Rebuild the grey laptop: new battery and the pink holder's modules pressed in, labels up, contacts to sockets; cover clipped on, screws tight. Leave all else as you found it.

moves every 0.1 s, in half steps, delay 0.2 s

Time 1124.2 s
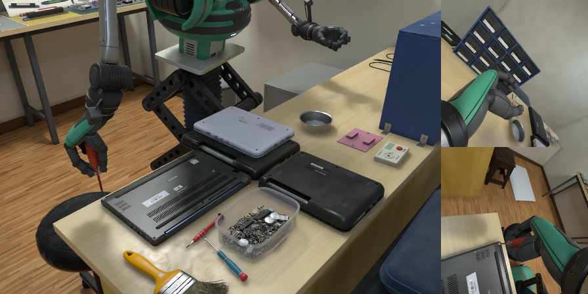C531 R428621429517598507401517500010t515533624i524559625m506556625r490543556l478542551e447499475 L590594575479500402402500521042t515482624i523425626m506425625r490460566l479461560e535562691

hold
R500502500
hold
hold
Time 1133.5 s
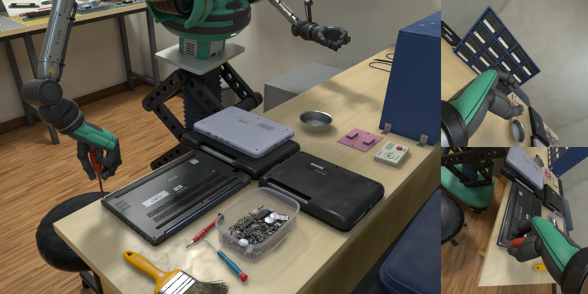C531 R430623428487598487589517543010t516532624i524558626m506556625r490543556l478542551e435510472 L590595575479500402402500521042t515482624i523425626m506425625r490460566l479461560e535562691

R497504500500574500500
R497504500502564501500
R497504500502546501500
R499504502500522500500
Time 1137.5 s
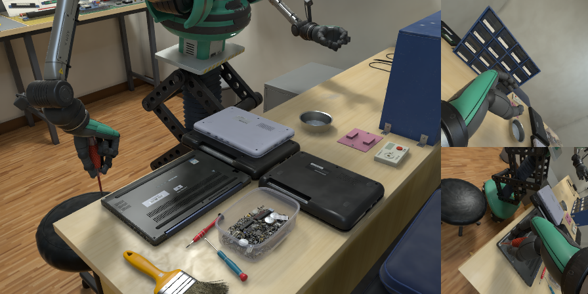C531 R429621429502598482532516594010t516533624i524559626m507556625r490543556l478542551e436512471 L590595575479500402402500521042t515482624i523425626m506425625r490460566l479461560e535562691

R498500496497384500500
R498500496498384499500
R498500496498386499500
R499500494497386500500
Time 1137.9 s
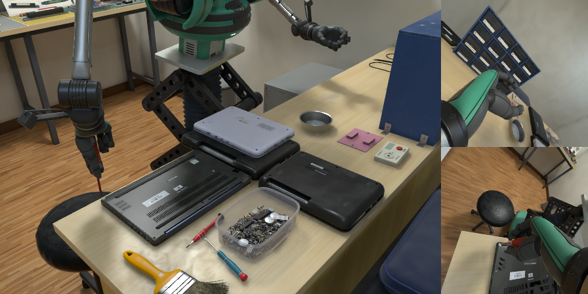C531 R428621429514598490452516586010t516533624i524559626m507556625r490543556l478542551e440509470 L590595575479500402402500521042t515482624i523425626m506425625r490460566l479461560e535562691

R501500493497386500500
R503500497498406499500
R504500498498450499500
hold
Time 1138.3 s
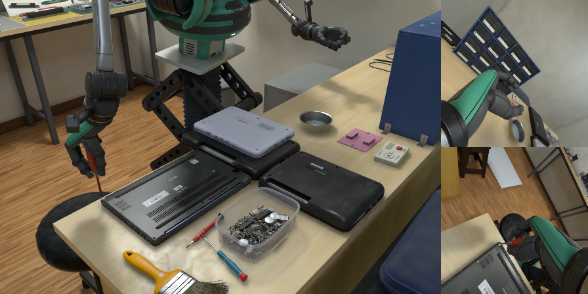C531 R428622429517598505404516522010t516533624i524559626m507556625r490543556l478542551e443503473 L590594575479500402402500521042t515482624i523425626m506425625r490460566l479461560e535562691

hold
hold
R500502503
R499506504
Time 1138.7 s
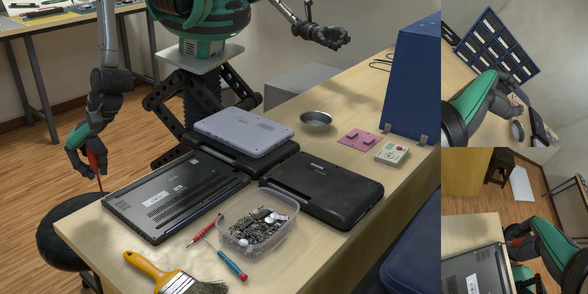C531 R428622429516598508401516500010t516533624i524559626m507556625r490543556l478542551e444501475 L590594575479500402402500521042t515482624i523425626m506425625r490460566l479461560e535562691

R497506503
hold
R500502500
R500504500
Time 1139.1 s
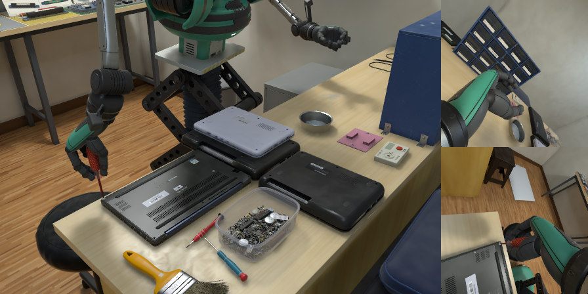C531 R428623429516598508401517500010t516533624i524559626m507556625r490543556l478542551e444501474 L590595575479500402402500521042t515482624i523425626m506425625r490460566l479461560e535562691

hold
hold
hold
R502502501
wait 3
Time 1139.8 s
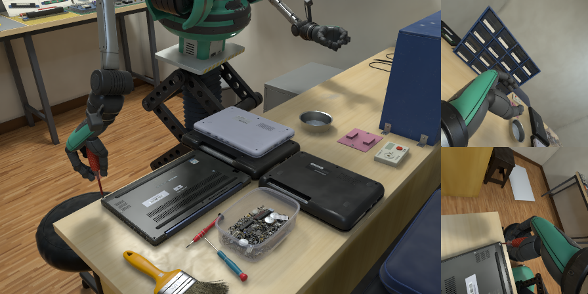C531 R428623429516598508401516500010t516533624i524559626m507556625r490543556l478542551e444502474 L590595575479500402402500521042t515482624i523425626m506425625r490460566l479461560e535562691

R503500500
R503496500
hold
R500498500
R500500500
R500502500
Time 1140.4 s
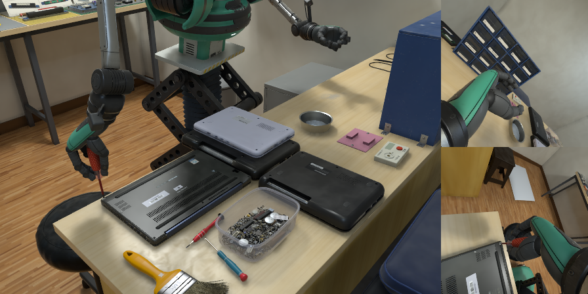C531 R428623429516598508401516500010t516533624i525559626m507556625r490543556l478542551e444501474 L590594575479500402402500521042t515482624i523425626m506425625r490460566l479461560e535562691

hold
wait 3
R498500499
hold
hold
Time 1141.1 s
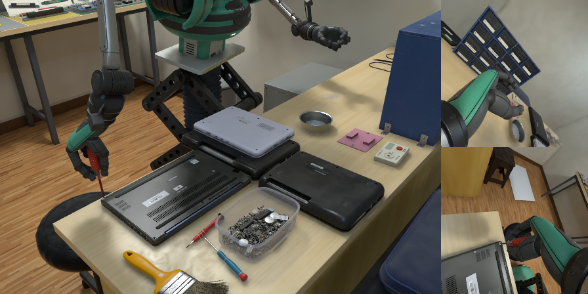C531 R428623429516598508401516500010t516533624i525559626m507556625r490543556l478542551e444501474 L590595575479500402402500521042t515482624i523425626m506425625r490460566l479461560e535562691

hold
R500502500500508500500
R499502502500522500500i498490497m499497499
R500504503500538500500
R500504503500554500500
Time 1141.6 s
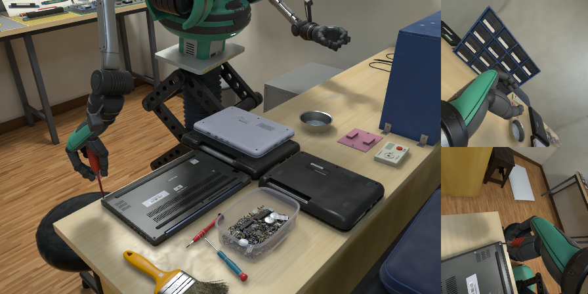C531 R428623429517598507401516502010t516533624i524559626m507556625r490543556l478542551e444502474 L590595575479500402402500521042t515482624i523425626m506425625r490460566l479461560e535562691

R500504503502566501500
R502504501503574500500
R502504501501578498500
R500504503501580498500
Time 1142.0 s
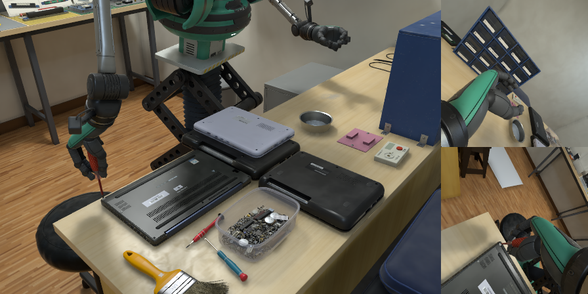C531 R428623429518598500409516537009t516533624i525558626m506556625r490543556l478542551e442505472 L590595575479500402402500521042t515482624i523425626m506425625r490460566l479461560e535562691

R500504503500574500500
R502506501502564501500
R500506500503544500500
R500506500501522498500
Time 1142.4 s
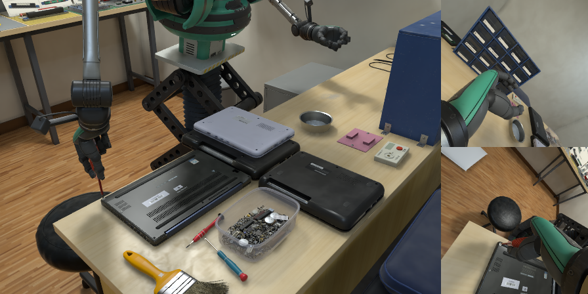C531 R428623430516598491442517580009t516533624i525558626m506556625r490543556l478542551e440509470 L590595575479500402402500521042t515482624i523425626m506425625r490460566l479461560e535562691

hold
hold
R500504500500502500500
R500504500500514500500
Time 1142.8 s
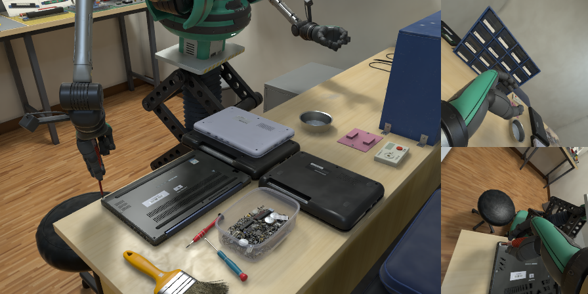C531 R429623429514598488460517590009t516533624i525558626m506556625r490543556l478542551e439511470 L590595575478500402402500522042t515482624i523425626m506425625r490460566l479461560e535562691

R500506500502530501500
R500504500502546501500
R501504498500560500500
R501504498500570500500
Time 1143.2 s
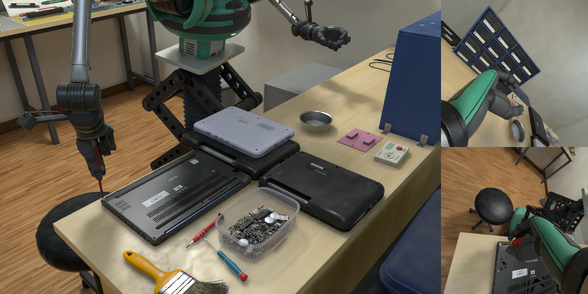C531 R429623429512598486470517594009t516533624i525558626m506556625r490543556l478542551e438511470 L590595575478500402402500522042t515482624i523425626m506425625r490460566l479461560e535562691

R501504498501578498500
R501504498501580498500
R501504498500578500500
R501504498500570500500
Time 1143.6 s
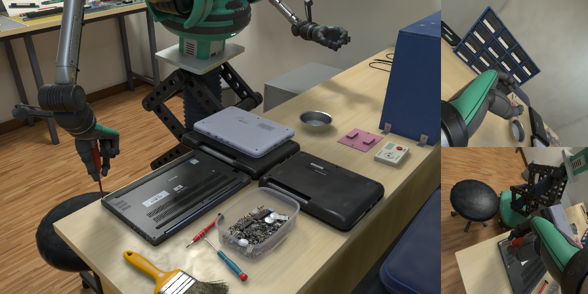C531 R429623429505598482518517597009t516533624i525558626m506556625r490543556l478542551e436513470 L590595575479500402402500521042t515482624i523425626m506425625r490460566l479461560e535562691

R500504500500556500500i497490496m500498499
R500504500500532500500
R500504500500512500500
hold
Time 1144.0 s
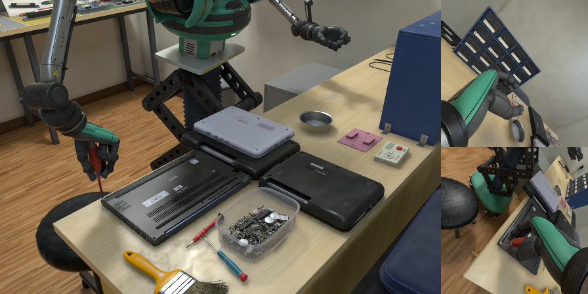C531 R429623429496598482562517577009t516533624i525558626m506556625r490543556l478542551e434513471 L590595575479500402402500521042t515482624i523425626m506425625r490460566l479461560e535562691

hold
hold
R501502498
hold
hold
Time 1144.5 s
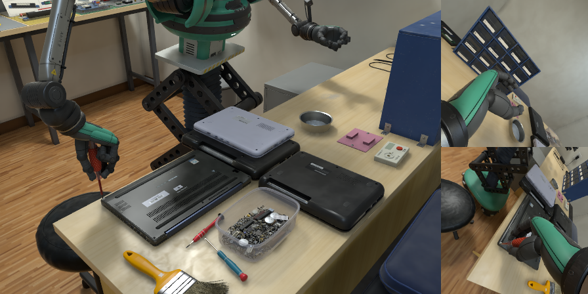C531 R429623429495598482566517573009t515533624i524558626m506556625r490543556l478542551e434512472 L590595575478500402402500522042t515482624i523425626m506425625r490460566l479461560e535562691

R500502500
hold
hold
R500500500
R500498500
R501498498
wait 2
R500502500
hold
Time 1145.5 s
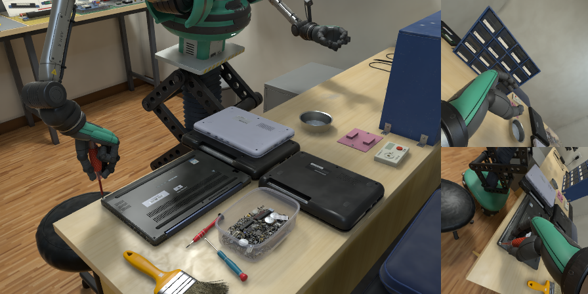C531 R429623429495598482566517573010t516533624i524558626m506556625r490543556l478542551e434512472 L590594575479500402402500521042t515482624i523425626m506425625r490460566l479461560e535562691

hold
R500502500500502500500t503514495i498490496m501499500
R500502500500516500500t503512496i498492496m501500500
R500502500500532500500i498491497
R500502500502548501500t502514496i498490497m500499500
R501504498503560500500t502516495i498489496m500497499
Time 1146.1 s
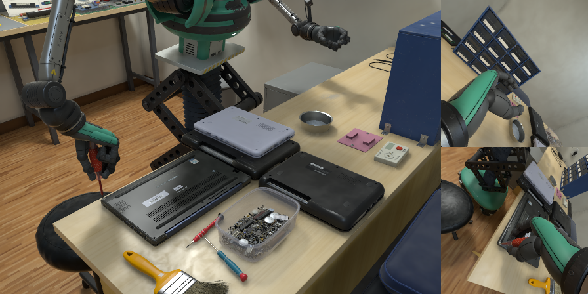C531 R429623429493598482571517568010t516533624i524559625m506556625r490543556l478542551e434512472 L590595575479500402402500521042t515482624i523425626m506425625r490460566l479461560e535562691

R501504498501570498500
R500504500500578500500
R500504500500580500500
R500504500502578501500
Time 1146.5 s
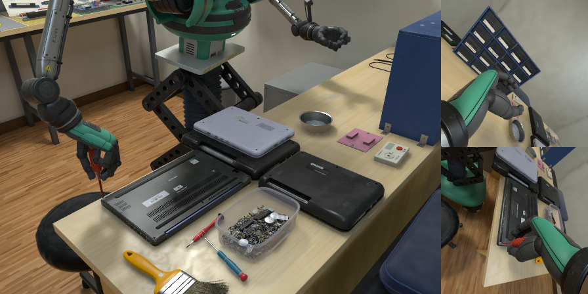C531 R429623428486598487594517530010t516533624i524558625m506556625r490543556l478542551e433510474 L590595575479500402402500521042t515482624i523425626m506425625r490460566l479461560e535562691

R500504500503570500500
R499504502501556498500
R499504502500532500500
R500504503500512500500
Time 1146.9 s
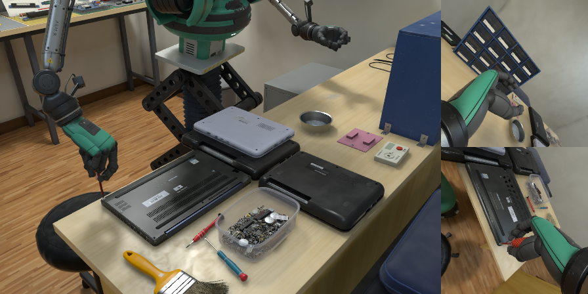C531 R429623428482598496596517479010t516533624i524558625m506556625r490543556l478542551e432506477 L590595575479500402402500521042t515482624i523425626m506425625r490460566l479461560e535562691

hold
hold
R500502500
R501502498
hold
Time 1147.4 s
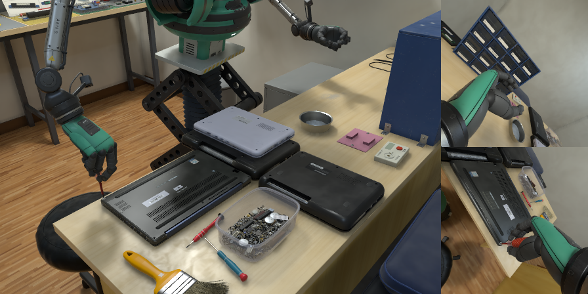C531 R429623428481598497594517469010t516533624i524558625m506556625r490543556l478542551e432504479 L590595575479500402402500521042t515482624i523425626m506425625r490460566l479461560e535562691

hold
R500498500
R500496500
hold
R501498498
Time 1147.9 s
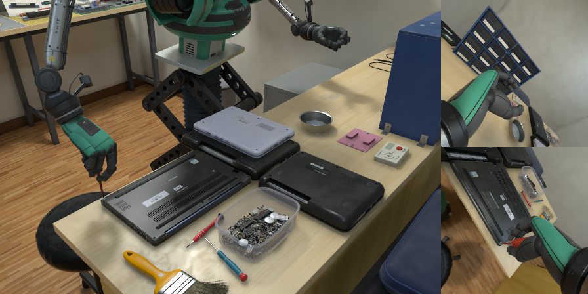C531 R429623428481598498594517470010t516533624i524558625m506556625r490543556l478542551e432504479 L590595575479500402402500521042t515482624i523425626m506425625r490460566l479461560e535562691

R500500497
Rt503517495
R500502500
hold
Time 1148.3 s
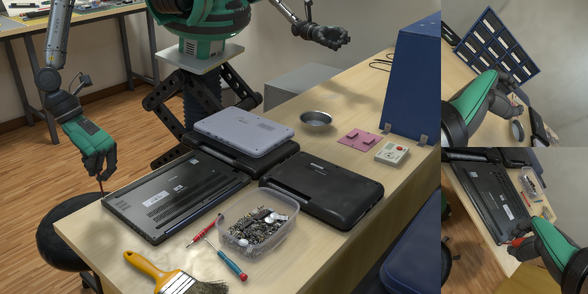C531 R429623428482598498594517470010t516533624i524558625m506556625r490543556l478542551e432504478 L590594575479500402402500521042t515482624i523425626m506425625r490460566l479461560e535562691

hold
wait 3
R498498499
R498496499
R497496500
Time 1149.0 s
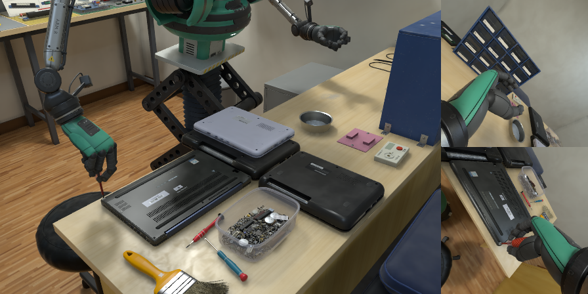C531 R429623428482598498594517470010t516533625i524559625m506556625r490543556l478542551e432505478 L590594575479500402402500521042t515482624i523425626m506425625r490460566l479461560e535562691

hold
R500500500
R500502500
hold
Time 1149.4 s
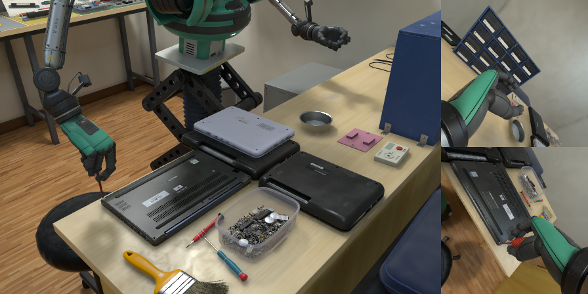C531 R429623428482598498594517470010t516533625i524559625m506556625r490543556l478542551e432504479 L590594575479500402402500521042t515482624i523425626m506425625r490460566l479461560e535562691

hold
hold
R500500500500508500500
R498502499500524500500
R500504497500540500500
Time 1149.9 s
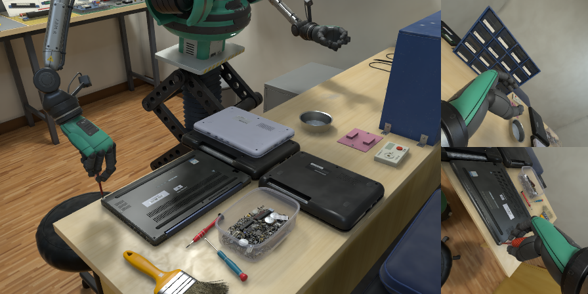C531 R429623428482598498594517470010t516533625i524559625m506556625r490543556l478542551e432505478 L590594575479500402402500521042t515482624i523425626m506425625r490460566l479461560e535562691

R498504499502554501500
R498504499502566501500
R498504496502574501500
R498504499500578500500
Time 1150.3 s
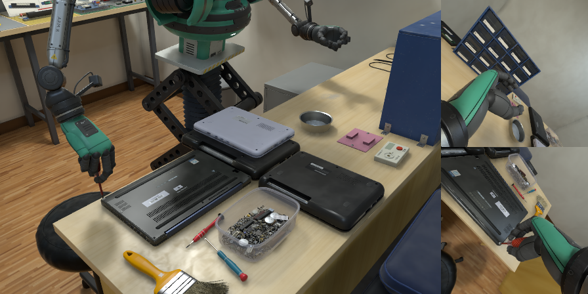C531 R429623428481598503583517446010t516533625i524559625m506556625r490543556l478542551e432503480 L590595575479500402402500521042t515482624i523425626m506425625r490460566l479461560e535562691

R498504499500580500500
R498504499502574501500
R498504499502564501500
R500504500500544500500
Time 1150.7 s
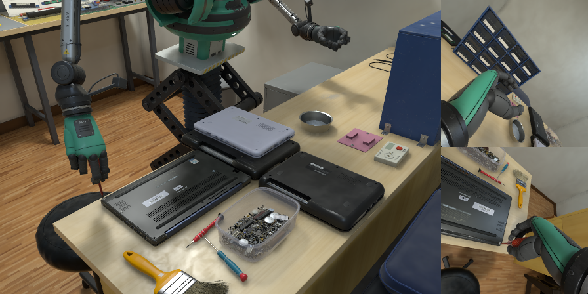C531 R428623427486598512542517411010t516533625i524559625m506556625r490543556l478542551e430500484 L590595575479500402402500521042t515482624i523425626m506425625r490460566l479461560e535562691

R500504500500522500500
hold
hold
hold
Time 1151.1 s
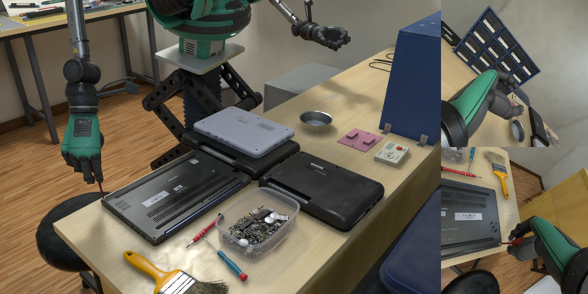C531 R428623427490598516510517402010t516533625i524559625m506556625r490543556l478542551e423502489 L590594575478500402402500522042t515482624i523425626m506425625r490460566l479461560e535562691

R500494500
R500486500501492498500
R501486498498454499500
R503492500497410500500e553490463
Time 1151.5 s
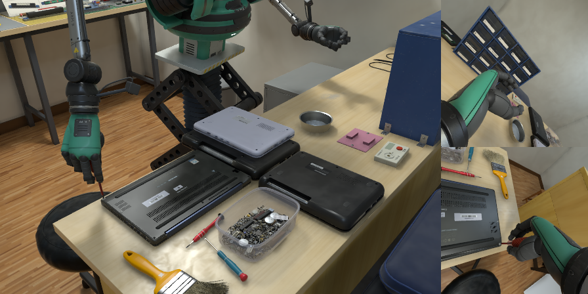C531 R428623427490598517510518402010t516533625i524559625m506556625r490543556l478542551e424501489 L590595575479500402402500521042t515482624i523425626m506425625r490460566l479461560e535562691

R505498504498388499500e528510466
R503500505500384500500
R501500506500386500500
R501500506498386499500
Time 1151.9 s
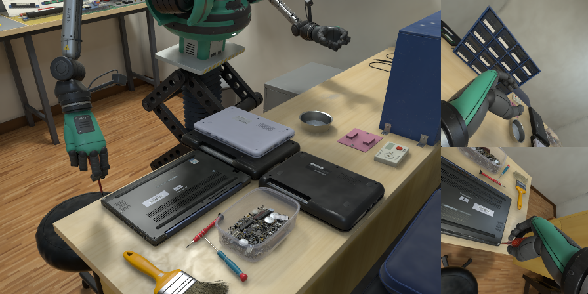C531 R429621427483598509558517421010t516533625i524559625m506556625r490543556l478542551e434499482 L590595575479500402402500521042t515482624i523425626m506425625r490460566l479461560e535562691

R499500507498384499500
R499500507498384499500
R498500506500384500500
R496502505500384500500
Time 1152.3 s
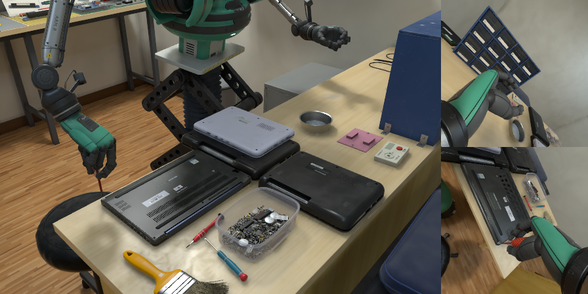C531 R429621428482598493598517490010t516533625i524559625m506556625r490543556l478542551e434504477 L590594575479500402402500521042t515482624i523425626m506425625r490460566l479461560e535562691

R496500505500384500500
R496500505500384500500
R496500502498384499500
R496500502498384499500
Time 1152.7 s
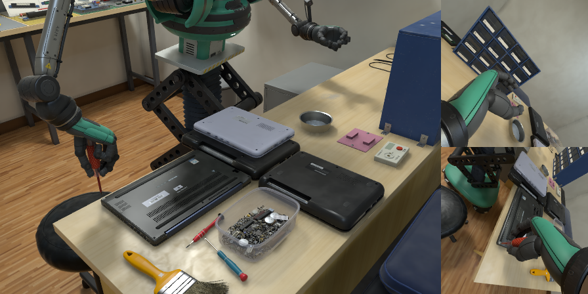C531 R429621429494598482573517566010t516533625i524559625m506556625r490543556l478542551e434510473 L590594575478500402402500522042t515482624i523425626m506425625r490460566l479461560e535562691

R496500502497386500500
R497500500499386502500t501516494i498490497m500496498
R497498497499384502500e526480500
R497498497497384500500
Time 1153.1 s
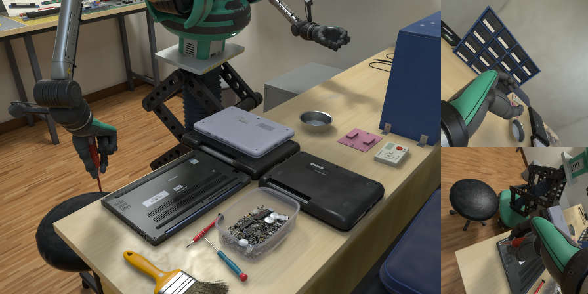C531 R428621429510598483500517598010t516533625i524559625m506556625r490543556l478542551e437511471 L590594575479500402402500521042t515482624i523425626m506425625r490460566l479461560e535562691

R498500499498384499500
R500500497498386499500
R501500496497386500500
R501500496497392500500
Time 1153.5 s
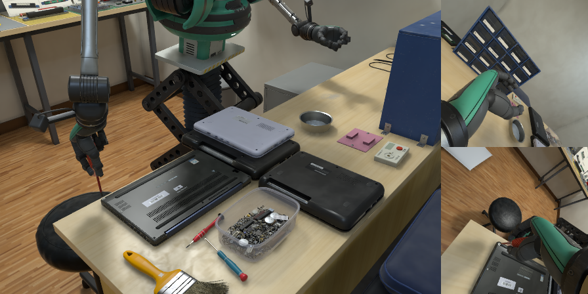C531 R428621430520598496426518565010t516533624i525559626m507556625r490543556l478542551e441506472 L590595575479500402402500521042t515482624i523425626m506425625r490460566l479461560e535562691

R501500498499432502500
R503500500500474500500
hold
R500500500
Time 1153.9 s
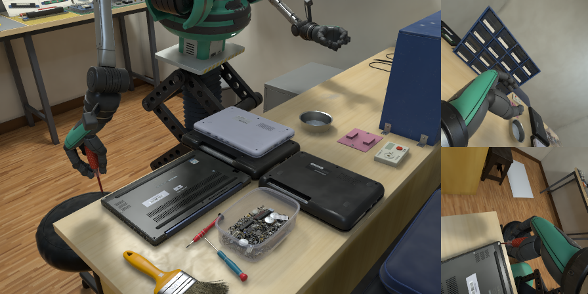C531 R428621429518598510402518502010t516533624i525559626m507556625r490543556l478542551e443501475 L590595575479500402402500521042t515482624i523425626m506425625r490460566l479461560e535562691

hold
R498504499
R500506497
R500506497
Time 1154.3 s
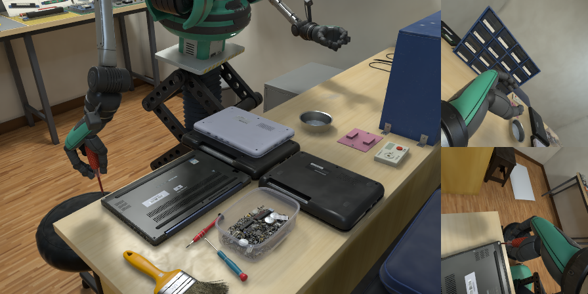C531 R428622429518598510402518500010t516533624i525559626m507556625r490543556l478542551e443501475 L590594575479500402402500521042t515482624i523425626m506425625r490460566l479461560e535562691

hold
R500502500
R500504500
hold
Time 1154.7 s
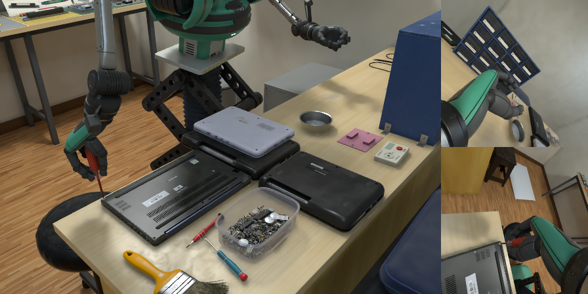C531 R428623429518598510402518500010t516533624i525559626m507556625r490543556l478542551e443502474 L590595575479500402402500521042t515482624i523425626m506425625r490460566l479461560e535562691

hold
R500502500500502500500
R500502500500516500500
R500504503500532500500
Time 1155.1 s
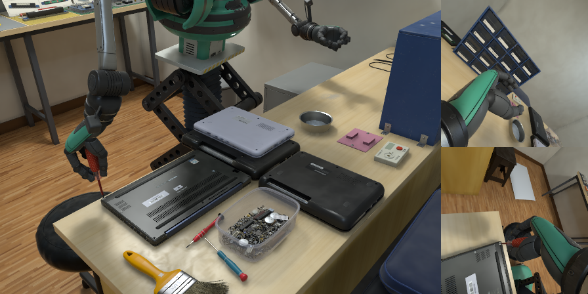C531 R428623429518598510402518500010t516533624i525558626m507556625r490543556l478542551e443502474 L590595575479500402402500521042t515482624i523425626m506425625r490460566l479461560e535562691

R500504503500548500500
R500504503500560500500t503517494
R500504503500570500500
R500504503501578498500
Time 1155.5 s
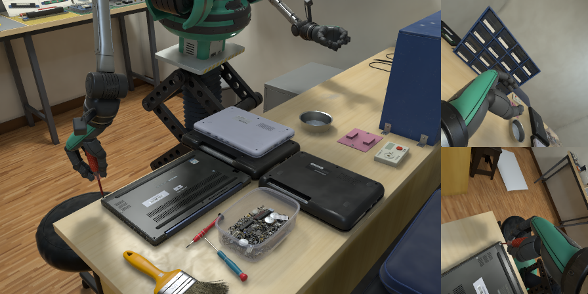C531 R428623429520598504405518526010t516533624i525558626m507556625r490543556l478542551e442504473 L590595575479500402402500521042t515482624i523425626m506425625r490460566l479461560e535562691

R500504503501580498500
R502504504501578498500
R502504504501570498500
R500504503501556498500
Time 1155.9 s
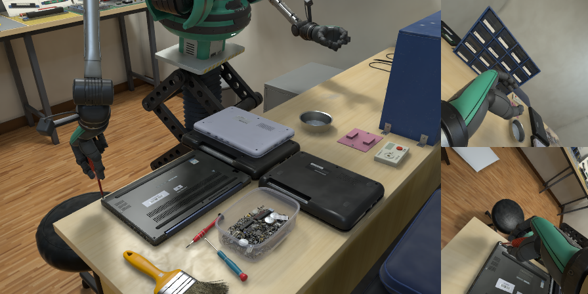C531 R428623429520598493433519572009t516533624i525558626m507556625r490543556l478542551e440508471 L590595575479500402402500521042t515482624i523425626m506425625r490460566l479461560e535562691

R499504502502534501500
R500504500
R500504500
hold
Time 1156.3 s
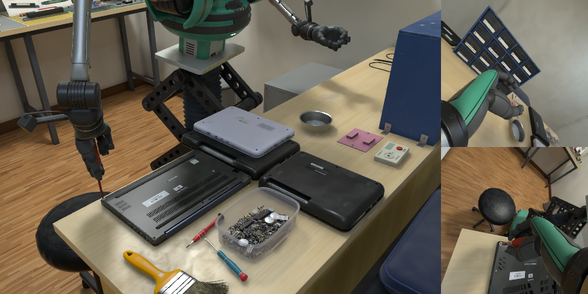C531 R428623430516598487460519590010t516533624i525558625m507556625r490543556l478542551e438510470 L590595575479500402402500521042t515482624i523425626m506425625r490460566l479461560e535562691

R499504502500502500500
R500504500500514500500
R502504501501530498500
R502504501501548498500
